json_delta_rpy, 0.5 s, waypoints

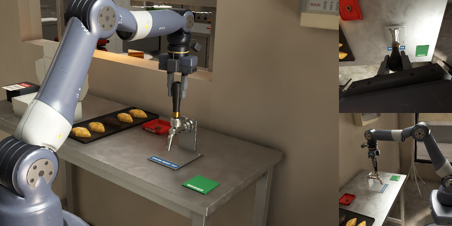R 595 -102 224, 0 1 -100, 1 -100 -1, 31. Base. Camera -499 -627 576, 84 42 -33, 46 -89 3

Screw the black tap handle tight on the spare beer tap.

{"arm": {"rotation": {"roll": 0.0, "pitch": 0.1, "yaw": 17.8}, "grip": 0.38}, "base": {"forward": 0.2, "left": -0.2, "turn_left": 0.0}}
